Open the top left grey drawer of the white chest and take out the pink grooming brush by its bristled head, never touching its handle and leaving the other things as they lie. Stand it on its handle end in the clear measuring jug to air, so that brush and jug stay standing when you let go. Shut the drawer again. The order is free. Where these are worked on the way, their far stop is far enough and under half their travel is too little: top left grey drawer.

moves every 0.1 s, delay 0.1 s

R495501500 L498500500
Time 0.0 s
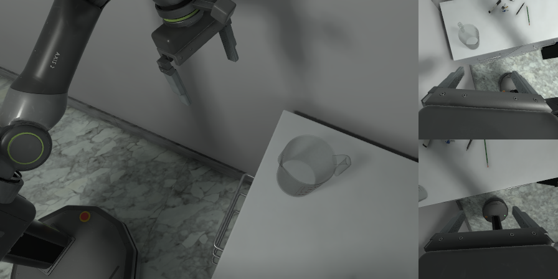C567 R497659221500600500446500416110e428630223 L506642334530591470431499427110e448637390

R495499499e501501499 L498498500e501499500
R495494499e501496500 L497493500e501494500
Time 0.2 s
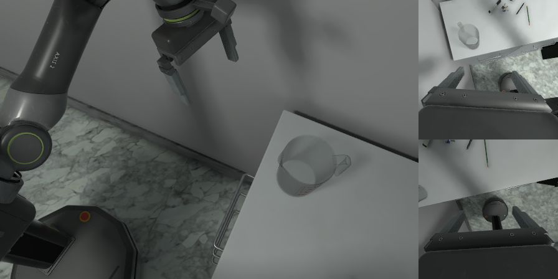C567 R497659221500600500446500416110e428630222 L506642334530591470431498427110e448637390

R495488500e501490500 L497487500e501489500
R495483500e501485500 L497482500e502484500
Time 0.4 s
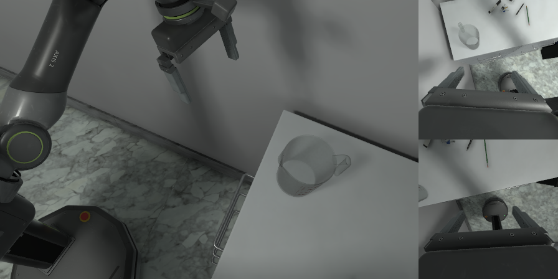C567 R497657221500600500446500416110e428629223 L506640335530591470431498427110e447636390

R495479500e503485498 L497477500e497475499
R495475499e502484497 L498474499e490465497
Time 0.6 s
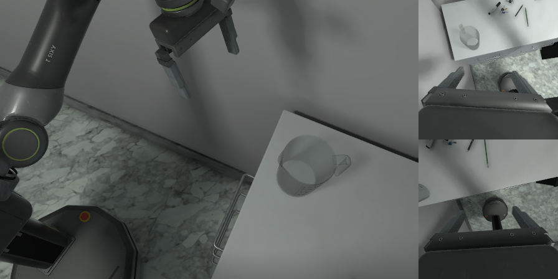C567 R497652221500600500446500416110e428625223 L506635335530591470431499427110e447632390

R495474499e501481498 L498473499e490465497
R495476499e500479500 L497474500e496471498
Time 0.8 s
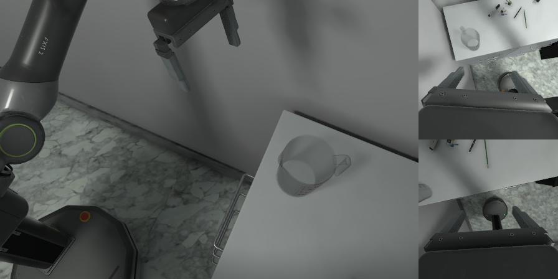C567 R497646221500600500446500416110e428621222 L506629335529591470431499427110e445624390

R495478500e501481500 L498477500e501479499
R496478500e501480500 L499478500e501478499
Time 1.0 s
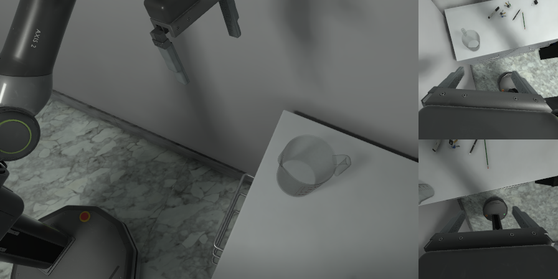C567 R497641221501600500446500416110e428615222 L505624334530591470431499427110e444617390

R496479500e501481500 L498479500e501479499
R496478499e501480500 L497477500e500477499
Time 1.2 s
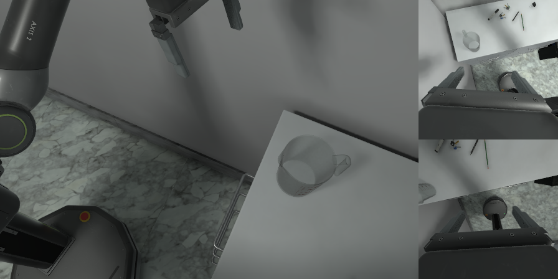C567 R497636221500600500446500416110e428610222 L506619335530591470431498427110e444612390

R495479499e501481500 L497478499e501479500
R495479499e501481500 L497478500e502480500
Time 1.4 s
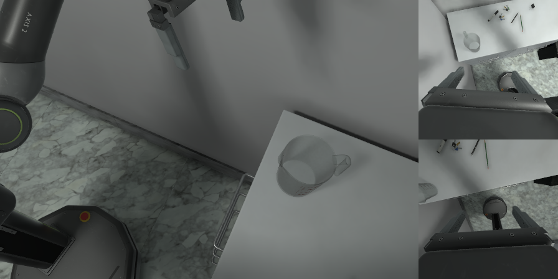C567 R497631221500600500446500416110e428605222 L506614335530591470431498427110e444607390

R495478500e501481500 L497477500e500478499
R495478500e501480500 L498477500e500477499
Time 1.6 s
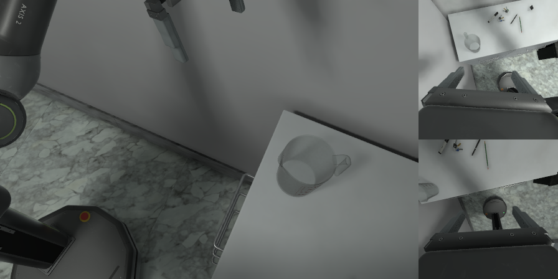C567 R497626221500600500446500416110e428600222 L506609334530591470431499427110e444603390

R495479500e501481500 L498478500e502479500
R495481500e502482500 L497480500e505484501
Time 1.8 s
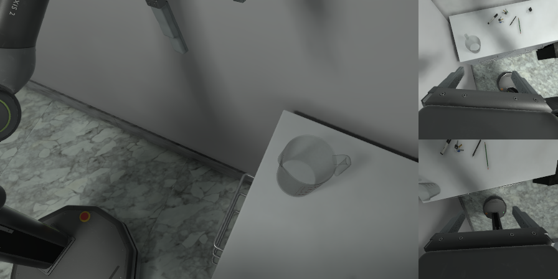C567 R497621221500600500446500416110e428595222 L506604334530591470431499427110e444597390

R496484499e501481501 L497483500e513494502
R495489499e500485502 L498489500e512498501
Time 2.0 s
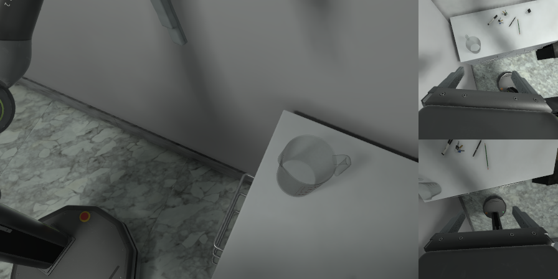C567 R497617221500600500446500416110e428591222 L506600335530591470431499427110e445594390

Re500495501 L498495500e505499500
L497499500
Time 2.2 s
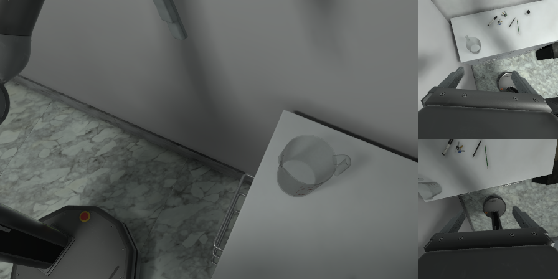C567 R497615221500600500446500416110e428586223 L506598334530591470431498427110e448593390

R494500499
hold
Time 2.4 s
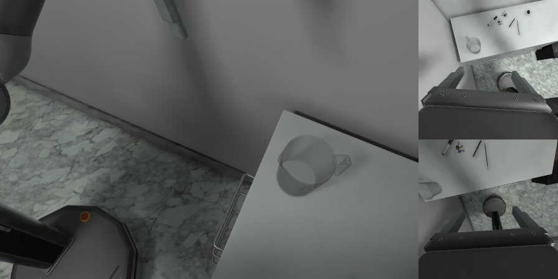C567 R497615221499600500446500416110e428586223 L506598334530591470431498427110e448593390

hold
L502504497499499500500
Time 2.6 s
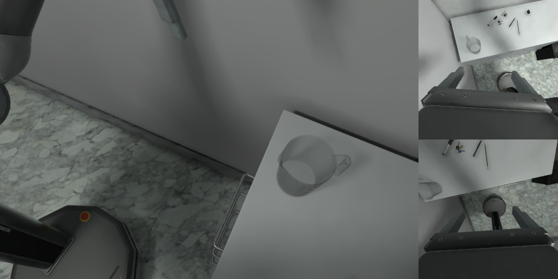C567 R497615221500600500446500416110e428586222 L506598334530591470431499427110e448593390

L509511493497498502500
L517522487495497504500
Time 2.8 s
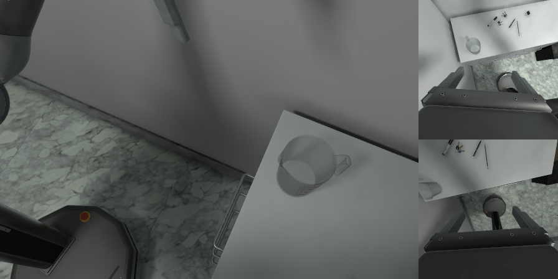C567 R497615221500600500446500416110e428586222 L507599333529590469432497427110e448593390

L524530482493495504500
L527537480491494505500
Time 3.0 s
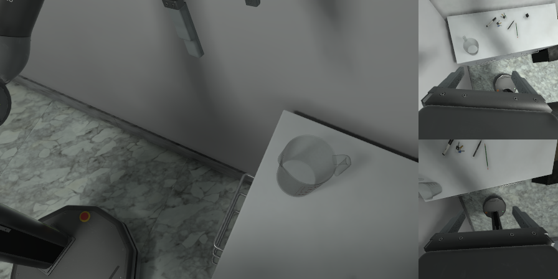C567 R497615221500600500446500416110e428587222 L512605330527590466434492425110e449592390

L526540481490493505500
L524542483490492505500
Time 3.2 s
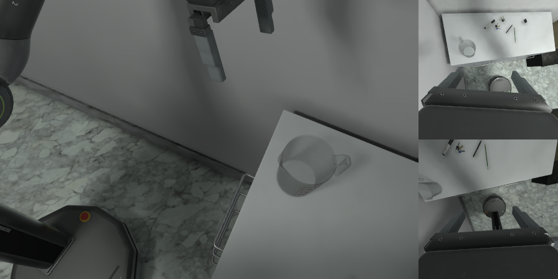C567 R497615221500600500446500416110e428587222 L519614325525589461439483423110e450591388

L522543484489492504500
L520544486489492503500
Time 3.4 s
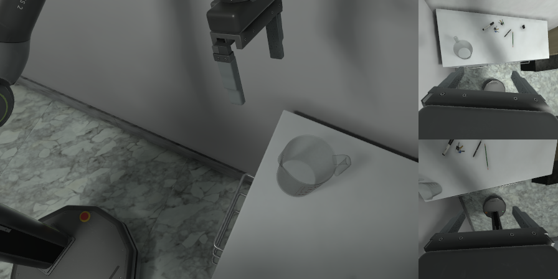C567 R497615221500600500446500416110e428587222 L525624321523587456444475421110e451590387

L518547488489491503500
L515548490489491503500
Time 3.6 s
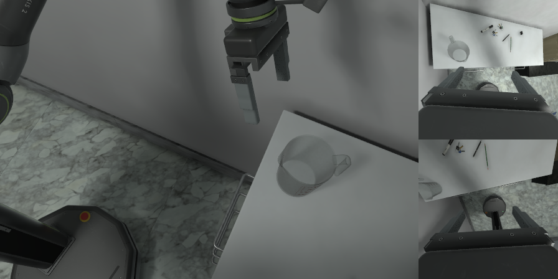C567 R497615221500600500446500416110e428587222 L530634318524584451450467420110e453589385

L512549491489490502500
L507550494488489501500
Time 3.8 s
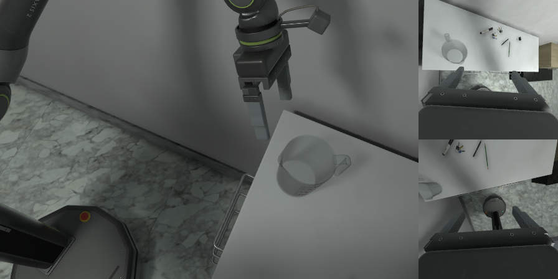C567 R497615221500600500446500416110e428587222 L534645316525580445457459420110e455588382

L501550497488488501500
L495546501488488501500
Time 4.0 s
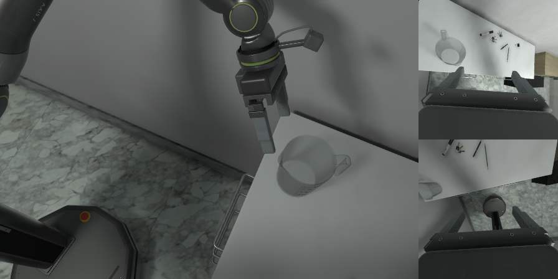C567 R497615221500600500446500416110e428587222 L536657314529575440464451421110e458589381

L490541504489488500500
Re500499502 L485539507490487500500
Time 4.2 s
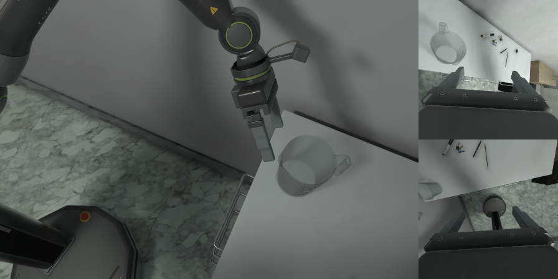C567 R497615221500600500446500416110e428587222 L535667314534570437472443422110e460593381

L481537509490485501460e495528518
L478535511490484501460e491530519
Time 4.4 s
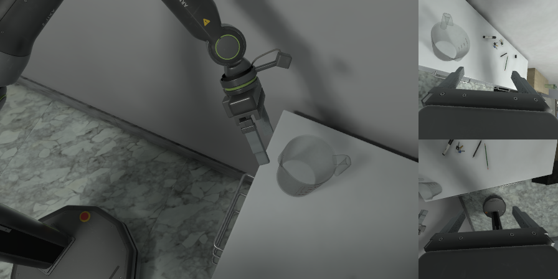C567 R497615221499600500446500416110e428586223 L533677316540565435481437425110e460598385

L476533513491483501460e484538524
L476532514492483502500e478546526
